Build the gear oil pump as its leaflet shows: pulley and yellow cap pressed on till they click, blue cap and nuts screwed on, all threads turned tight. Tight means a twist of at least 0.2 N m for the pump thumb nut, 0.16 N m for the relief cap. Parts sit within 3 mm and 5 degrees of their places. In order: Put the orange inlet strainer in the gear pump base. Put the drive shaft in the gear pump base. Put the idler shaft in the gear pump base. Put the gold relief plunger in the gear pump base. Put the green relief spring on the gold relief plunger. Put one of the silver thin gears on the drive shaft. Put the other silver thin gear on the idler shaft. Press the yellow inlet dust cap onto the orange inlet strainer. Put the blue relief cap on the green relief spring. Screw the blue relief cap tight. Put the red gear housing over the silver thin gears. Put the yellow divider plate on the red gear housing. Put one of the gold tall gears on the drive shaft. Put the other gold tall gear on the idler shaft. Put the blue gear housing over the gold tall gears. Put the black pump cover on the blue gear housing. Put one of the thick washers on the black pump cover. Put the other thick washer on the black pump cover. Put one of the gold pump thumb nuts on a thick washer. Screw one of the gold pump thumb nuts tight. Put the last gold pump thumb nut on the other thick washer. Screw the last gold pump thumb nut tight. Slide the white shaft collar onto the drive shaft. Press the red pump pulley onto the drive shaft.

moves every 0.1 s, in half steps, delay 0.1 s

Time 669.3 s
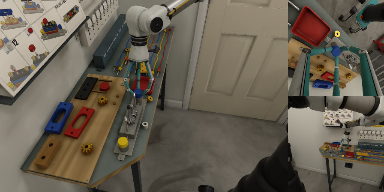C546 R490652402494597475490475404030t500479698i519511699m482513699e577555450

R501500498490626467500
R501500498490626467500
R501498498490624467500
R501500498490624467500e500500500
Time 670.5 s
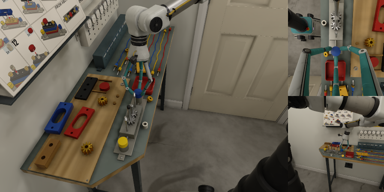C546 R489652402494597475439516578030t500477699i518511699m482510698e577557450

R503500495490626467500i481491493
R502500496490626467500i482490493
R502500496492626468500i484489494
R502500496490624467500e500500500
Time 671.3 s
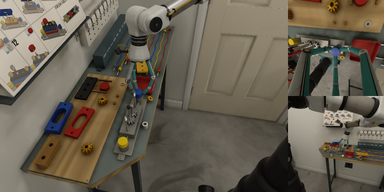C546 R490652402494597475568522570030t500477699i516511697m481510699e578558449

hold
R500498496
Rt500511497i490491498m513491495
R500498496500496500500t500504499i496497499m504497498
R500498496499492502500t500499500i501500500m499500500
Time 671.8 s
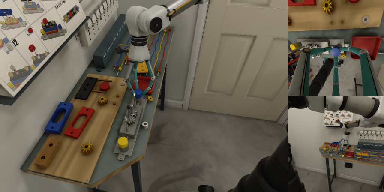C546 R490652402494597475570522568030t500477699i517511697m481510699e578558449

R500498496500480504500t500499500i501500500m499501500
R502496496501462510500t500498500i501500500m498501500
R502494496505426521500t500497500i501500500m498501500
R501492498507392529500t500495500i504501500m495503500
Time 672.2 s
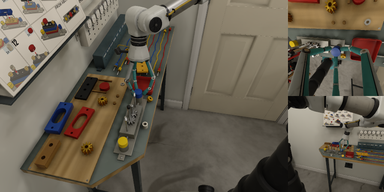C546 R490652402495597475559523577035t500475699i519513697m479511699e578558449

R501490498509368534500i506502501e501490503
R501490498509358537500i506502502e501488503
R501492498509356537500i503501502m499501500e501490503
R502496496509356537500e502496501
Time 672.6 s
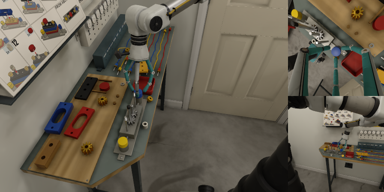C546 R489651402494597475484524596046t500470699i526515699m474514699e577556450

R504498497509356537500
R501498498509356537500
R501498498509356537500
R501496498509356537500e499492502
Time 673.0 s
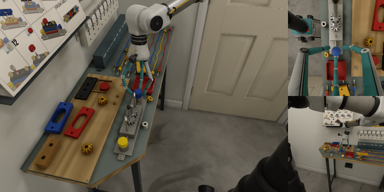C546 R490651402494597475420510559046t500470699i526515700m475514700e578556450

R502498496509356537500
R501496498509356537500
R502498496509356537500
R501498498509354537500
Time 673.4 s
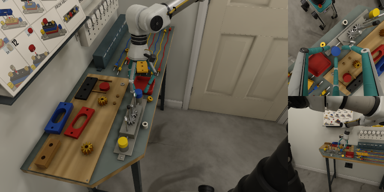C546 R490651402494597475406486469046t500470699i525515700m475514700e577555450

R501498498509354537500e497494501
R501496498509356537500
R502496496508356539500
R504498497509356537500
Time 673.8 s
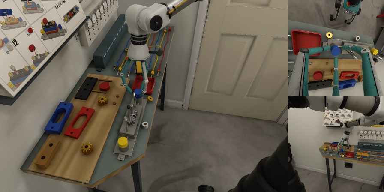C546 R489651402494597475457475413046t500470699i525515700m475514700e577555450

R502498496509356537500
R501500498509356537500e497494501
R501502498508356539500
R501502498508356539500
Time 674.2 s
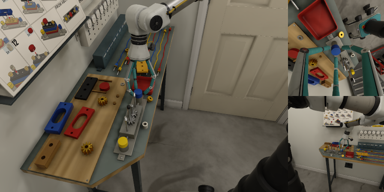C546 R489651402494597475551481416046t500470699i525515700m475514700e577554450

R504504497509356537500
R502504496510362535500
R500502496506402526500
hold
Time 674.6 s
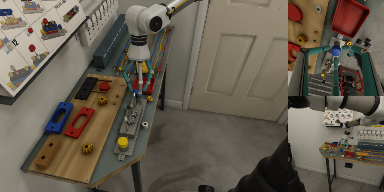C546 R490652402495597475596498473046t500470699i525515700m475514700e576554450

R502498496502484505500
hold
hold
R501498498498504499500t500502500i498498500m503499500
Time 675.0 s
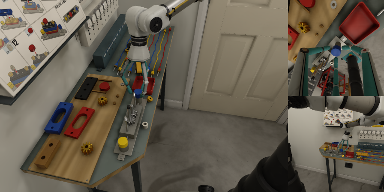C546 R490652402494597475600505496046t500470699i525515700m475514700e576555450

R501498498499510497500t500508500i493496500m507496500
R501498498498524495500t500511500i491495500m509495500
R502498496499540490500t500503500i495498499m504497499e497492501
R502498496496564482500t500506498i489494496m511494496
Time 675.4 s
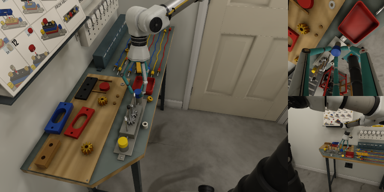C546 R489652402494597475599503490034t500477699i521512700m479512700e577555450

R502498496495586477500t500512495i480490492m518488492
R501496498494604474500t500516495i479489492m521486492
R501496498493610471500m519485492
R501496498493614471500t500514496
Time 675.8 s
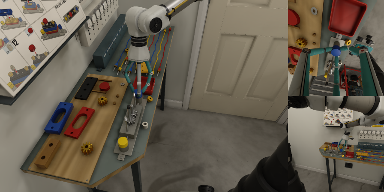C546 R490653402494597475580489441030t500479698i519510699m482513699e577554450

R501496498494614469500i479490492m518483492
R502496496494614469500
R502496496491614470500
R502496496491614470500e502498501
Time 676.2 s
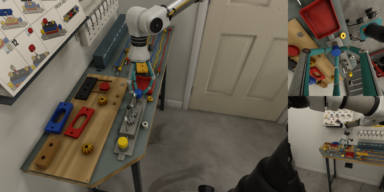C546 R489652402494597475524477405030t500479698i519510699m482513699e577556450

R504498497491614470500i477490492
R504498497491614470500
R502498496491610470500
R502498496493592476500
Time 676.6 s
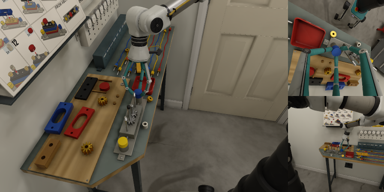C546 R490652402493597475456475414030t500479697i519511699m482511699e577556450

R502498496494570481500
R502498496496554486500
R502498496495546488500
R502498496495546488500t500512497i477488491m519488493
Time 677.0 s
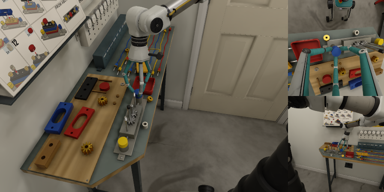C546 R490652402494597475422480441030t500479698i519511700m481510698e577556450

R502498496495544488500e497494501
R502498496498544487500
R502498496497542489500
R502498496496536491500t500513496m518489494
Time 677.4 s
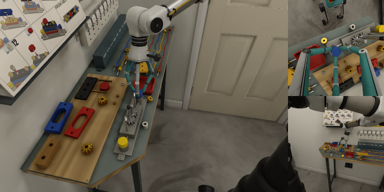C546 R489652402494597475408485464030t500479698i520510699m482510698e577556450

R504498497497526494500
R502498496498518495500
R502498496500500500500i475491490m516487494
hold
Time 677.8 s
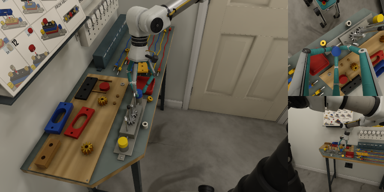C546 R489652402494597475403488478030t500479698i521509700m483511698e577556450

Ri474492490
hold
hold
R501496498499510497500
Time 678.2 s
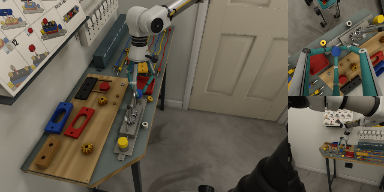C546 R490652402493597475404487475030t500479698i520510700m483511698e577556450

R501496498498522495500
R502498496498532492500i474492490m515486495
R502498496498532492500
R502498496497524494500
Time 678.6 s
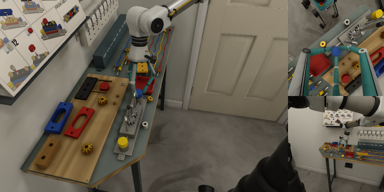C546 R490652402493597476401490489030t500479698i521509700m483511698e577556450

hold
Ri473493490m514485495
hold
Ri472494490m513485495
hold
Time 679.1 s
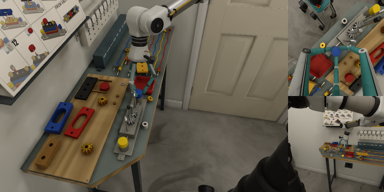C546 R489652402493597475400492495030t500479698i521509699m483511698e578556450

R501498498499510497500
R501498498498516495500
R501498498498516495500
Rt501513496i472495489m512484495
hold
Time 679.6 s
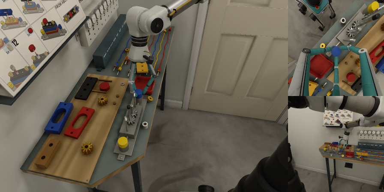C546 R489652402494597476400494501030t500479698i521509699m484511698e577556450

hold
R502496496t501510497i480494493m510489497
Rt500503499i492499498m503496499
Rt500500499i502497500m500501500
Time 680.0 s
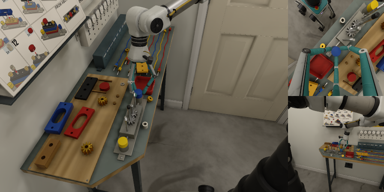C546 R489652402494597476400494502030t500478698i519512699m483511698e577556450

R502494496500500500500t500499500i503498500m499501500
R496484495501494503500t500499500i503499500m498501500
R487472495503486504500t500498500i503500500
R473468492503472506500t500494500i506503500m494503500
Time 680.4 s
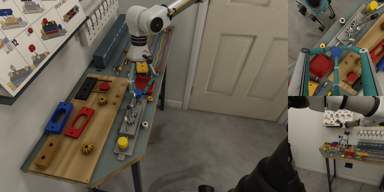C546 R489651402493597476400493499036t500474698i523511699m481513698e577556450

R459468487507458508500t500487501i510507500m489506501
R449476481509438512500t500484501i511508500m486507501
R440478472512424516500t500490501e442504482
R439484466513414518500m494502501e435502478
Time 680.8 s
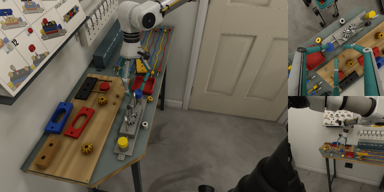C546 R481646400494597478406487467066t500459699i534519699m468519699e569557447

R440490463515410519500t500501500i501501500
R444496460515408519500
R447498460515408518500
R450502459515406518500
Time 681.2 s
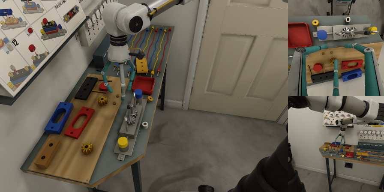C546 R470646394494598483438483423068t500460699i535520699m465520700e557558442

R448504458516406516500
R448506458515406515500e440502465
R448508458516406513500e439500462
R450510459517406511500e440498460
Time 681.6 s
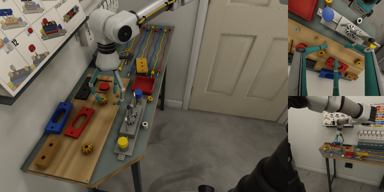C546 R462647388494599488483487402068t500460699i535520699m465520700e549559438

R450512459515406510500e441500458
R450516459516406509500
R447516460516406509500
R447518460517406507500
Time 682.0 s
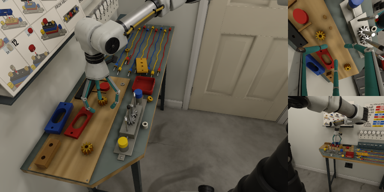C546 R452650381494600494545497411068t500460699i535520699m465520700e536559428

R447520460516406504500
R449524461516410504500
R452526462514414503500
R462528470512430502500
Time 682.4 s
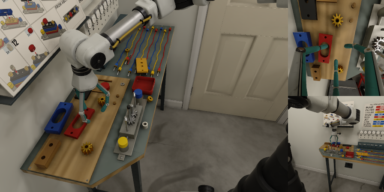C546 R443654375493600499584505447068t500460699i535520699m465520700e527560418

R473526478509448500500
R484518487506472501500
R495508493
hold
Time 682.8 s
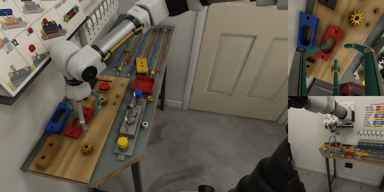C546 R439658372493600502594507468068t500460699i535520699m465520700e523561413

hold
R501496498500500500500t500487500i490495500m512493500
R501498498t500471500i486493502m514492502
Rt500473500i486493502m514492502e496494498
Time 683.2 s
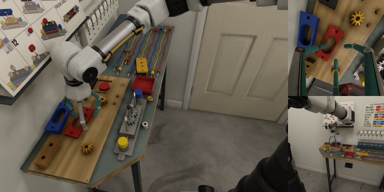C546 R439658372493600502595507468064t500446700i527516700m474515700e523561412

Rt500480500i486492501m515492500
R502496496t500490500i484490499m517491498
Ri486491498
Rm507496499
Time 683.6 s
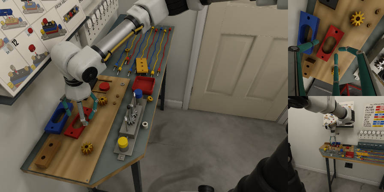C546 R439658372493600502594507468050t500425699i509505700m493505700e522560412

hold
Ri499500500
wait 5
R504510497
R504522497502500501500
R504532497
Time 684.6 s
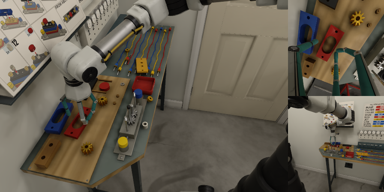C546 R439659372493600502594507468047t500424699i506503700m494504700e523561412

R502532496
R502524496
R501516498
R498508499
